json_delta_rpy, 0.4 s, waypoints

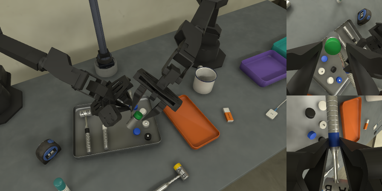R 348 11 139, 4 63 -78, 1 78 63, 15. L 412 21 185, 8 -63 -78, -74 -56 37, 38. Camera 787 -103 717, -62 22 -76, 34 94 0

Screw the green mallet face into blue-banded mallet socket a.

{"right": {"position": {"x": 0.1, "y": 0.0, "z": 0.0}, "rotation": {"roll": 0.0, "pitch": 0.0, "yaw": 0.1}, "grip": 0.08}, "left": {"position": {"x": 3.7, "y": 2.8, "z": -0.7}, "rotation": {"roll": 0.0, "pitch": -0.6, "yaw": -0.7}, "grip": 0.41}}
